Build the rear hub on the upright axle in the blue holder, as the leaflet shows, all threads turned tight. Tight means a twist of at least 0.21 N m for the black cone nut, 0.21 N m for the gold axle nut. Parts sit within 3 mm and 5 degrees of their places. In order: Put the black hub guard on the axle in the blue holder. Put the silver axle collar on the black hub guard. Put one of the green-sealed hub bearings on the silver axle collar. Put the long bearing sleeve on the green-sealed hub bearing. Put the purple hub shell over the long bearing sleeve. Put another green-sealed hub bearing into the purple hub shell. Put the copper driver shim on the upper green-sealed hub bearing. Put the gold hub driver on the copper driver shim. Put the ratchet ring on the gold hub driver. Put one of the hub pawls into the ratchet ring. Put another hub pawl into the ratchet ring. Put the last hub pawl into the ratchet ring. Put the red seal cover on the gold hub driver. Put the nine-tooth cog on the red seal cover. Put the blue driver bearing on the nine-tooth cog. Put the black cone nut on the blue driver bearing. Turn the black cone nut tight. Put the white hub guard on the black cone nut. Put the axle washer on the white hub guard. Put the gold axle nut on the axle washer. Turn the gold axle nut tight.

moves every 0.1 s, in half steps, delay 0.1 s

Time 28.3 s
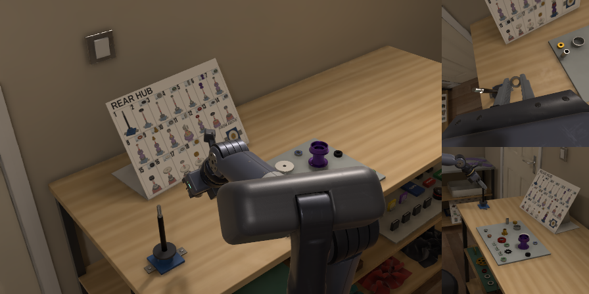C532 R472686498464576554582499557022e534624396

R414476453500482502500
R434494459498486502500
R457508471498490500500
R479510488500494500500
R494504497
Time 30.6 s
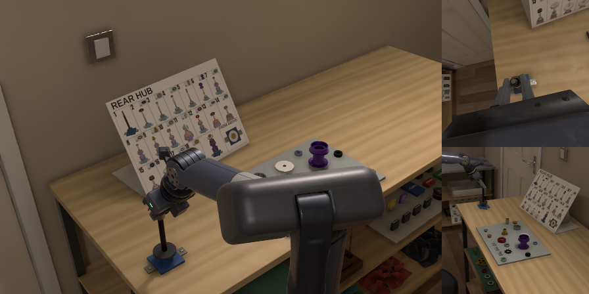C532 R454695489462582543575500567022e530624402

R502502500513500511500
R502500500506500505500
hold
hold
R500524500
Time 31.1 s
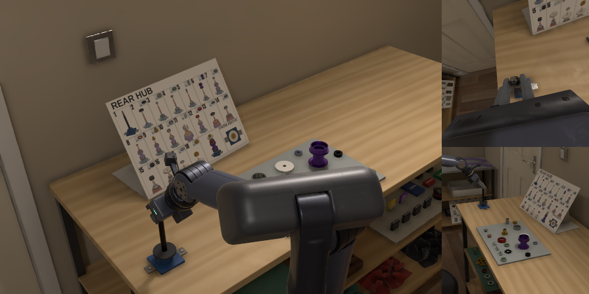C532 R454696489456575549575500567022e532624400

R500550500
R500566500
R502572500
R502574500498500498500
R502568500
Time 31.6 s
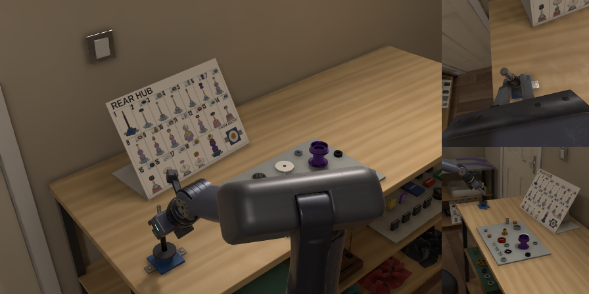C532 R454713489457576549575500567022e526624407

R500550500
R500530500
R502514500
hold
hold
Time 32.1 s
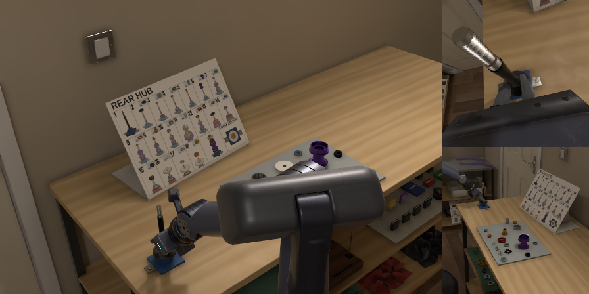C532 R454721489457576549575500567022e523625410

R502500500500500500512
hold
hold
R500500500
R502498498
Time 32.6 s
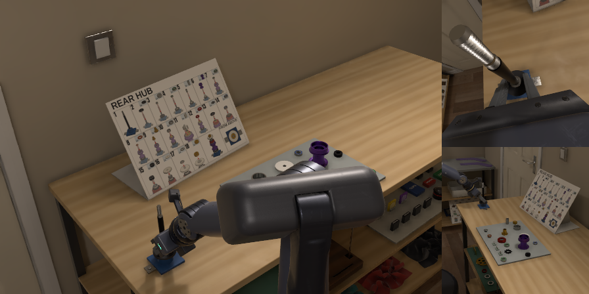C532 R454721489457576549575500567034e523625410

R514486485
R527470471
R543452456
R553442453500502500510
R571450475500508500500
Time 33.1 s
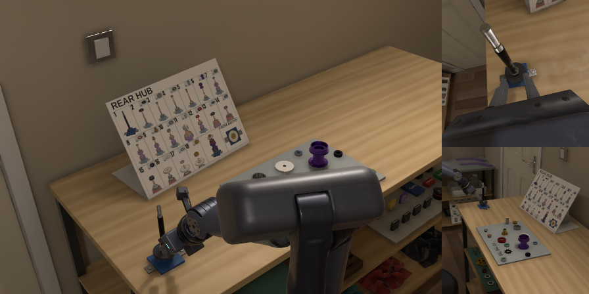C532 R463711480457576549575500566036e535624397

R588466505498514500500
R591484535498518500500
R591496556500520498500
R590504564500522498500
R592506568500522500500
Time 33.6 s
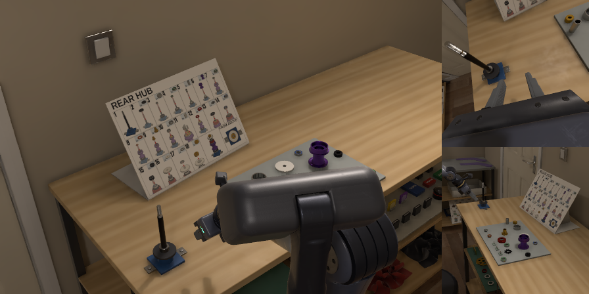C532 R486707489465576555584500554044e536625387

R592508568500522500500
R592508568500524498500
R592506568500524498500
R592506568500522500500
R594508568500522500500
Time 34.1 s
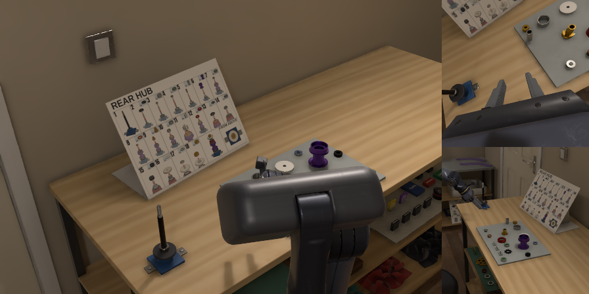C532 R510709506476576560593500536044e530624397

R594508566500524498500
R592506566500524498500
R592506566500522498500
R594506566502522498500
R592506564502524500500
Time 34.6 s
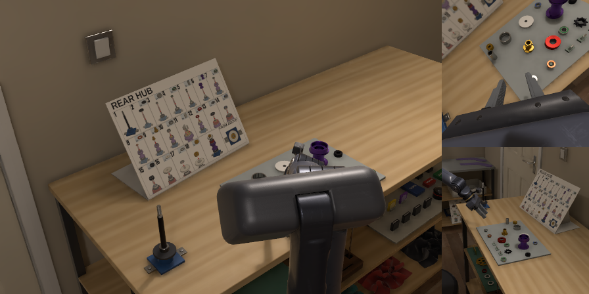C532 R535710524490576564599500517044e531625413

R590508564500524500500
R592508566500522498500
R592506564500522498500
R592506564500522500500
R592506564502522500500
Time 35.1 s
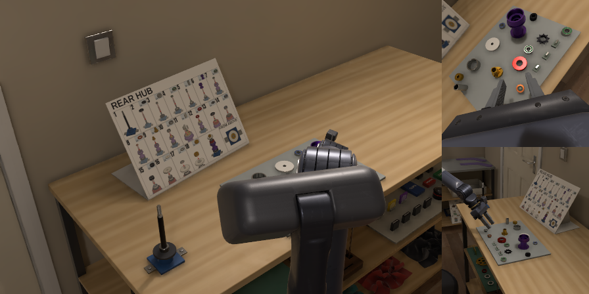C532 R562712543504577564600500494044e538629431

R588506561502522498500
R588506561500522498500
R590506562500522500500
R590506562500522500500
R588506559500522500500
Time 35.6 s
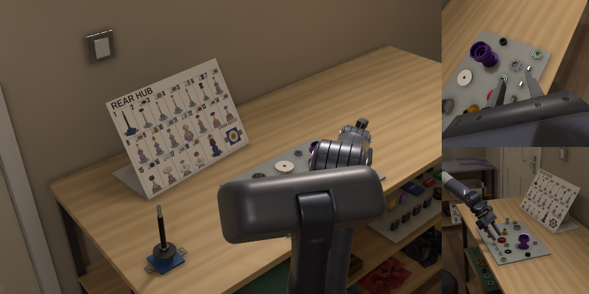C532 R583713558515577562597500476044e547638448

R588510559502522498500
R581514555502520498500
R556522538500514500500
R532530521500508500500
R511520507502504498500
